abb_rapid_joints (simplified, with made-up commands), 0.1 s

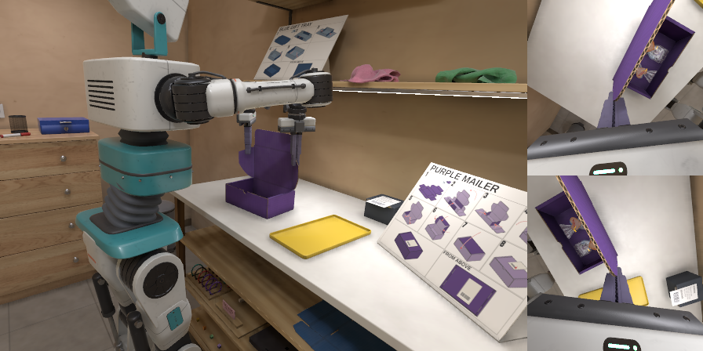R joints 98 29 -97 80 94 -86 -4, 552 -156 200, 7 0 -100, 82 -58 5, 2. L joints 97 21 -96 75 95 -86 -1, 553 102 201, 6 0 -100, -82 -57 -5, 2. Torso joints 405. Base. Camera -373 -859 459, 71 66 -26, 69 -72 5
T_ROB_R: MoveAbsJ [97.9,28.9,-97.0,79.7,94.4,-85.8,-4.4], v10, fine, tool0;
T_ROB_R: g_MoveTo 1.9;
T_ROB_L: MoveAbsJ [97.4,20.9,-96.4,75.4,94.6,-86.0,-1.0], v10, fine, tool0;
T_ROB_L: g_MoveTo 1.9;
Set_torso [405.1];
Set_base [0.0,0.0,0.0];

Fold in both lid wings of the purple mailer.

T_ROB_R: MoveAbsJ [98.1,30.3,-97.0,83.8,93.1,-84.6,7.5], v200, fine, tool0;
T_ROB_R: g_MoveTo 0.3;
T_ROB_L: MoveAbsJ [98.0,22.2,-97.0,79.8,93.7,-84.5,11.0], v200, fine, tool0;
T_ROB_L: g_MoveTo 0.0;
